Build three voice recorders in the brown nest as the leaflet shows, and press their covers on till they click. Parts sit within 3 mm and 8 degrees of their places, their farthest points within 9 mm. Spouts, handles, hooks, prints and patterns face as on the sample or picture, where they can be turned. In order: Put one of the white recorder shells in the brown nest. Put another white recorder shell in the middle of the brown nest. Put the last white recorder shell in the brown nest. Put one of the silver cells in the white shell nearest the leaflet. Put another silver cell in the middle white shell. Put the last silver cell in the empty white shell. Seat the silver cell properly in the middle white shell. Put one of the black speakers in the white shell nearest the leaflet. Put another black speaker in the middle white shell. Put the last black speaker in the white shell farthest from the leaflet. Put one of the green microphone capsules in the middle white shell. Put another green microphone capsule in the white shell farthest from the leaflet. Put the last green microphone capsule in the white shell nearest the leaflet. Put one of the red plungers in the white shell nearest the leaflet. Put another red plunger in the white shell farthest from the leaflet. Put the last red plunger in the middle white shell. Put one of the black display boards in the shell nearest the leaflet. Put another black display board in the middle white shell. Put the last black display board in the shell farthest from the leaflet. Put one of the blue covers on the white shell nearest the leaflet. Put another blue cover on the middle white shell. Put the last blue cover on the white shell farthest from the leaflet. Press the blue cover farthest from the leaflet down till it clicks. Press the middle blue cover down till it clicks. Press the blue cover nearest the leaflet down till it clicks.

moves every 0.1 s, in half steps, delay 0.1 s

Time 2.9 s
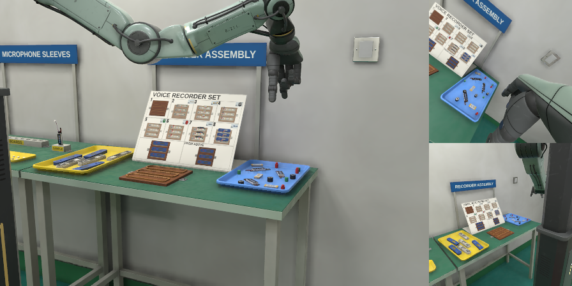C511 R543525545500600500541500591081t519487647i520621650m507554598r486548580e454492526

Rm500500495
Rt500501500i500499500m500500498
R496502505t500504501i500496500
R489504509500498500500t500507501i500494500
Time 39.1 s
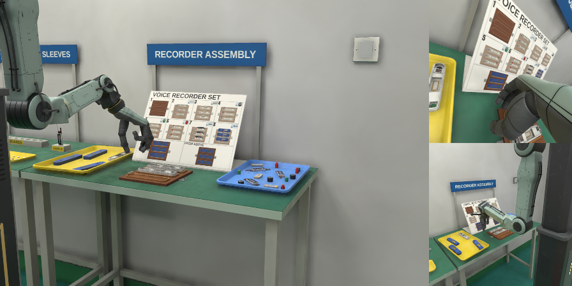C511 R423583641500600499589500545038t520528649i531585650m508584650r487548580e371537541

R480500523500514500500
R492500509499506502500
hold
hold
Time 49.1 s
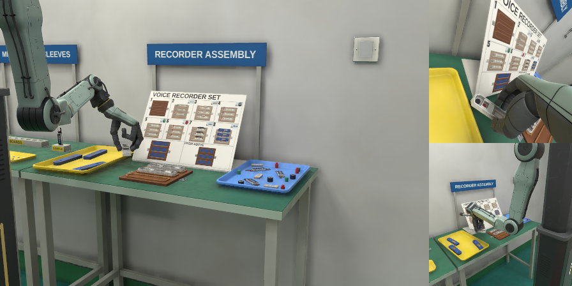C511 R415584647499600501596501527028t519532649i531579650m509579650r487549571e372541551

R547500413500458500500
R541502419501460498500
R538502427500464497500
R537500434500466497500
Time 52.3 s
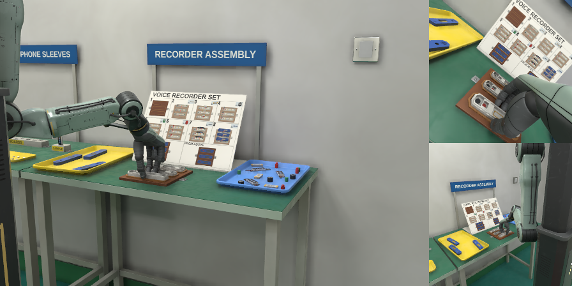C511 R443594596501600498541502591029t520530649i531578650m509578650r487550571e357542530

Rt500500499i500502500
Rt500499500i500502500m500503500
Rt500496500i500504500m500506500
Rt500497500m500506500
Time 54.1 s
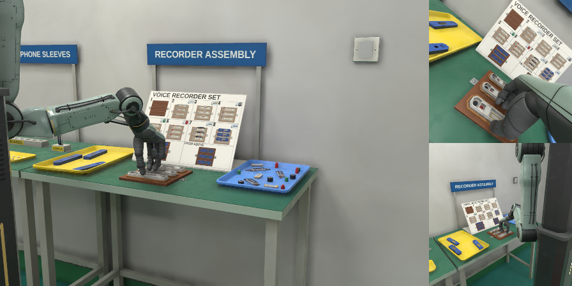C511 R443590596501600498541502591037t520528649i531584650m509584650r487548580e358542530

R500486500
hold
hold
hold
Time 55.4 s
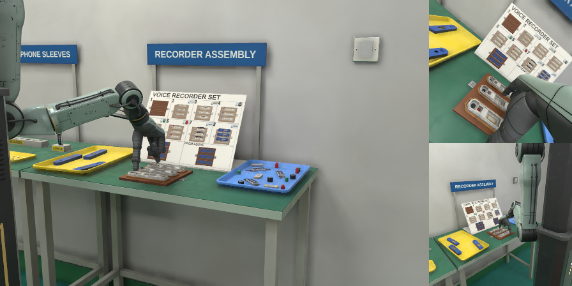C511 R443586596501600498541502591082t519488648i520624648m508553594r487548580e358542530

hold
R496496505500502500500
R488490514500508500500
R474476530500520500500
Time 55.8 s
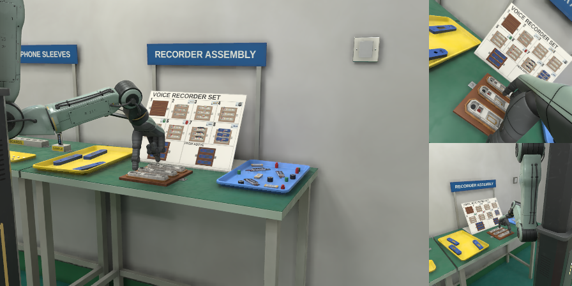C511 R442585597501600497542502591082t519487647i520625648m508552589r487548580e358542530

R462464544500528500500
R458460551500530500500
R458462551503532500500
R459464549503532500500
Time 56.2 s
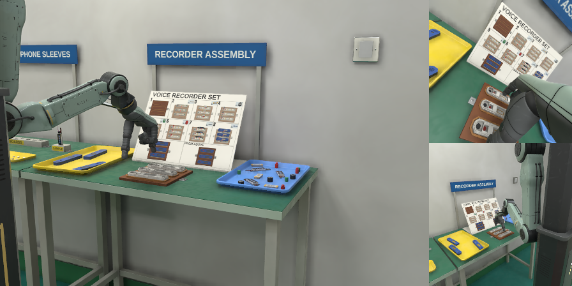C511 R435579605500600497558502582082t519487647i520625648m508552589r487548580e357541526

R458464548502530501500
R459462549502530501500
R458462551502532501500
R458462551502532501500
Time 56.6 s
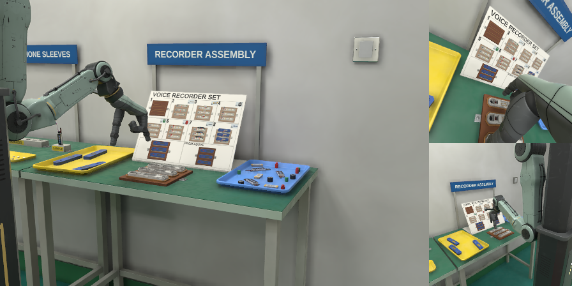C511 R425569617500600498578501563082t519487647i520625648m508552589r487548580e363542525

R455458554502534501500
R451456559502536501500
R461466548502528501500
R476480527502516501500
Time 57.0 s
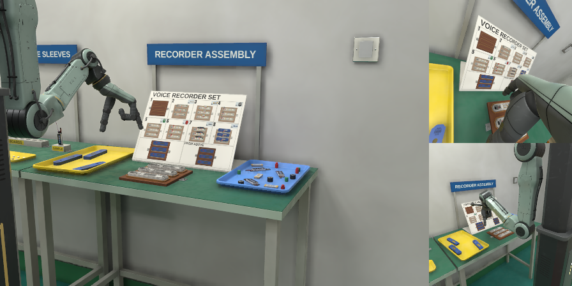C511 R414560629500600500591500540082t519487647i520625648m508552589r487548580e370543537

R492492509
R499498502499502502500
hold
hold
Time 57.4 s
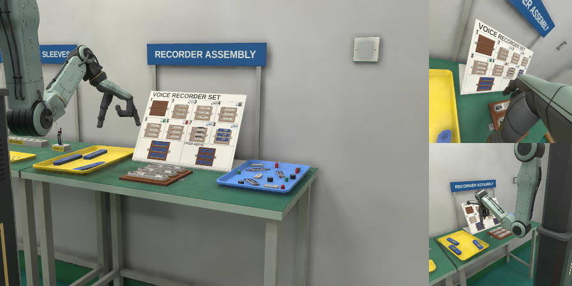C511 R412558632500600500594500535082t519487647i520625648m508552589r487548580e371542542

R500500500
hold
hold
B500500498
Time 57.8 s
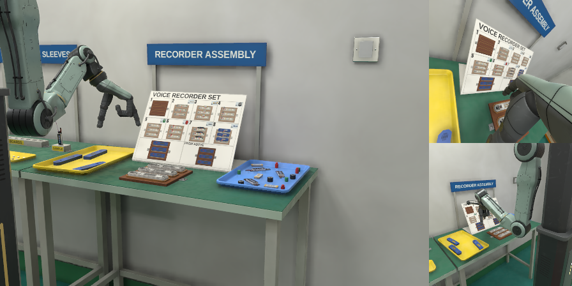C511 R412558632500600500593500536082t519487647i520625648m508552589r487548580e371542543

B500500494
B500500488
B500500483
B500500478
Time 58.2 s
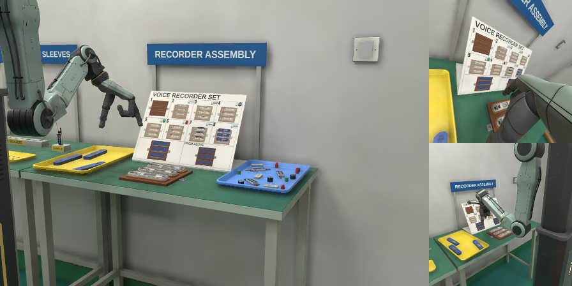C511 R415558630500600500594500533082t519487647i520625648m508552589r487548580e371542542

B500500473
B500500469
B500500465
R503500500 B500500460
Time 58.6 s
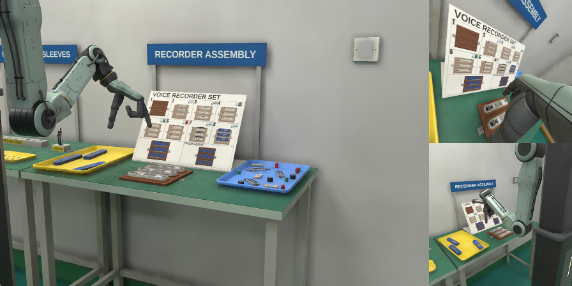C511 R425558625500600500597500525082t519487647i520625648m508552589r487548580e373542542

B500500456
B500500452
B500500449
B500500445
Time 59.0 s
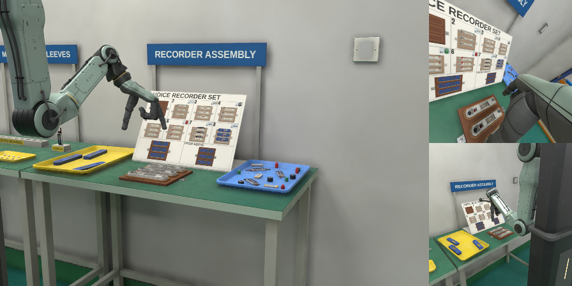C511 R440558615500600500599500511082t519487647i520625648m508552589r487548580e377542540

B500500442
B500500440
B500500438
B500500435
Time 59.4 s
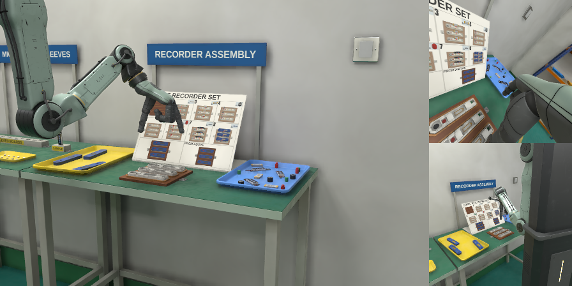C511 R456558599500600500600500493082t519487647i520625648m508552589r487548580e380542537

B500500434
B500500433
B500500432
B500500431
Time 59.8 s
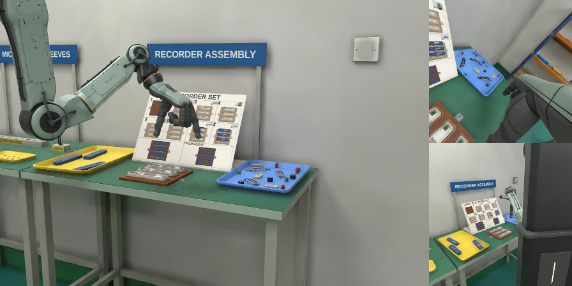C511 R471558578500600500596500472082t519487647i520625648m508552589r487548580e384542532

B500500431
B500500431
B500500432
B500500433
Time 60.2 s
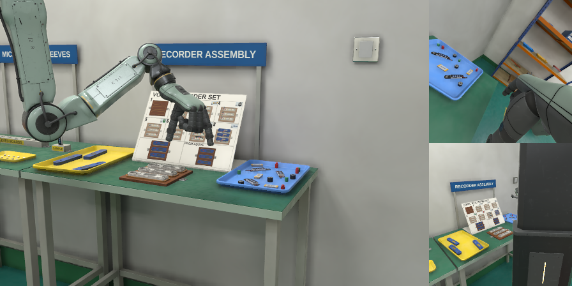C511 R481558553500600500588500452082t519487647i520625648m508552589r487548580e386542527

B500500434
B500500436
B500500438
B500500441
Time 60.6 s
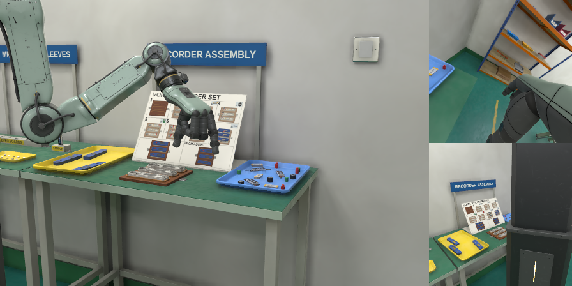C511 R486558528500600500577500436082t519487647i520625648m508552589r487548580e388542522

B500500444
B500500447
B500500450
B500500453
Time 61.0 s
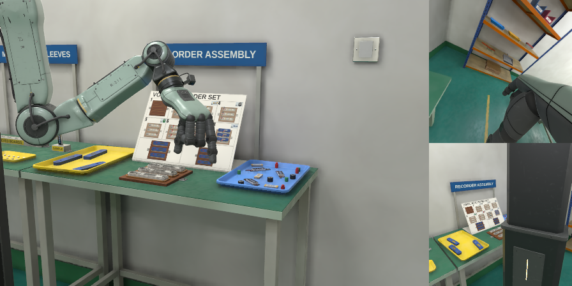C511 R486558507500600500564500423082t519487647i520625648m508552589r487548580e388542517

B500500458
B500500462
B500500466
B500500471
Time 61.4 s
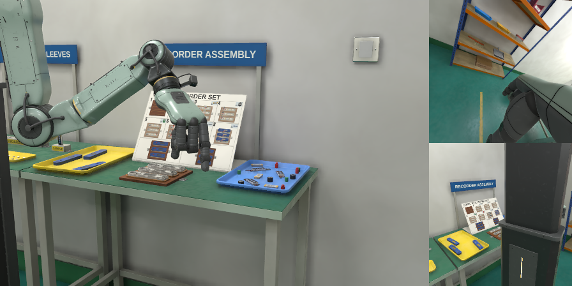C511 R483558491500600500554500416082t519487647i520625648m508552589r487548580e388542514

B500500476
B500500480
R500500503 B500500485
B500500491
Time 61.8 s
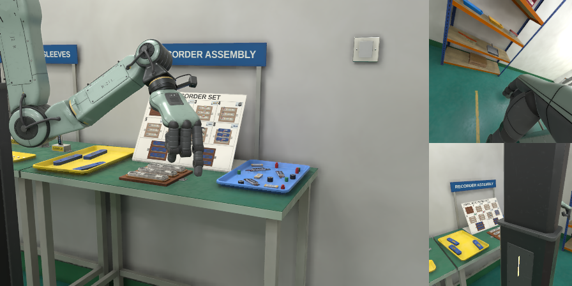C511 R481558482500600500548500412082t519487647i520625648m508552589r487548580e388542512

B500500496
B503500499
B510500500
B519500501
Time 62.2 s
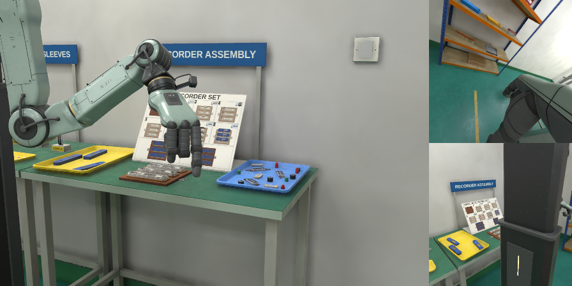C511 R481558481500600500547500412082t519487647i520625648m508552589r487548580e388542511

B527500501
B535500501
B542500501
B548500501
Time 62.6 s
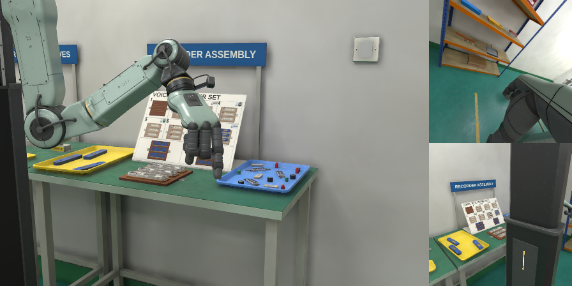C511 R494558477500600500547500412082t519487647i520625648m508552589r487548580e399542508

B553500500
B556500500
B559500501
B560500501
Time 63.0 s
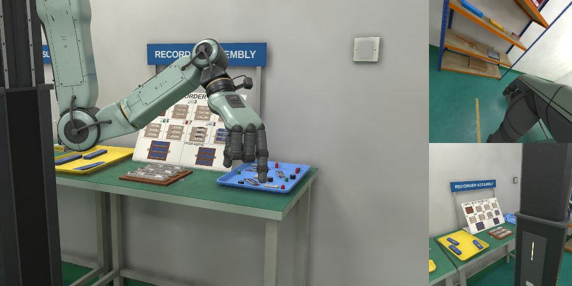C511 R517558470500600500547500412082t519487647i520625648m508552589r487548580e421542501

B560500501
B558500501
B555500501
B551500501
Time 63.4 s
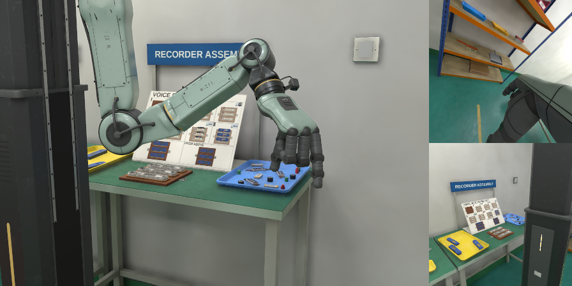C511 R543559463500600500547500412082t519487647i520625648m508552589r487548580e446542493

B546500501
B540500500
B532500500
B524500500
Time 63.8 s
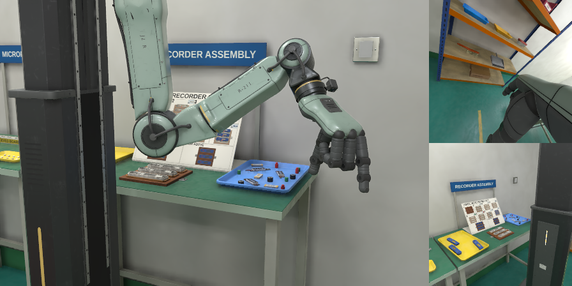C511 R562559457500600500547500412082t519487647i520625648m508552589r487548580e466542487

B516500500
hold
B501500503
B500500509
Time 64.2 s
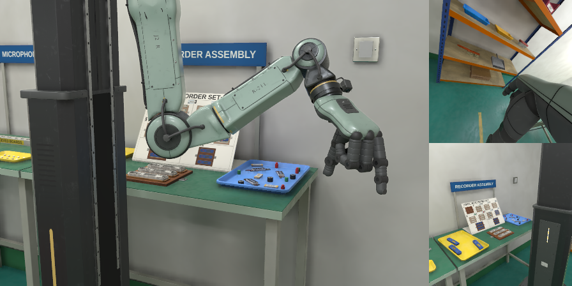C511 R567559456500600500547501412082t519487647i520625648m508552589r487548580e474542485

B500500516
B500500522
B500500529
R501500502 B500500536
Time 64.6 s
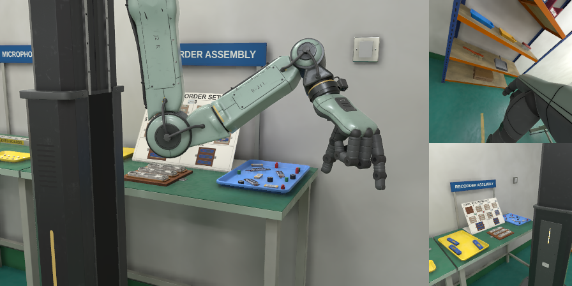C511 R569559462500600500552500415082t519487647i520625648m508552589r487548580e474542486

B500500541
B500500546
B500500551
R501500502 B500500555
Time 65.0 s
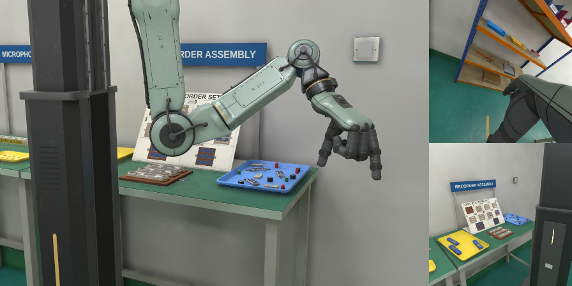C511 R572558479500600500563500422082t519487647i520625648m508552589r487548580e474542490

B500500559
B500500562
B500500564
B500500566
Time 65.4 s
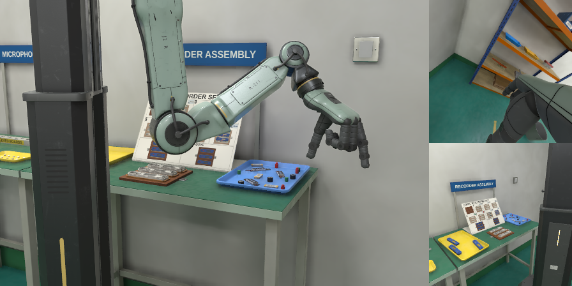C511 R572558503500600500576500436082t519487647i520625648m508552589r487548580e474542495

B500500567
B500500567
B500500566
B500500564
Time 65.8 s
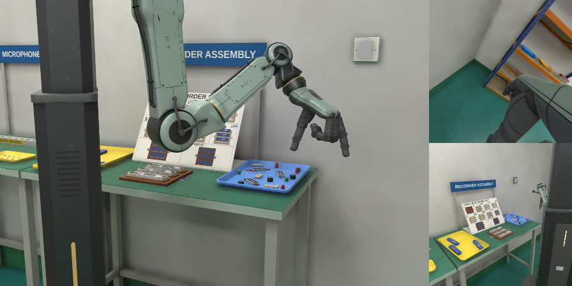C511 R568558525500600500587500450082t519487647i520625648m508552589r487548580e473542500

B500500562
B500500560
B500500557
B500500553
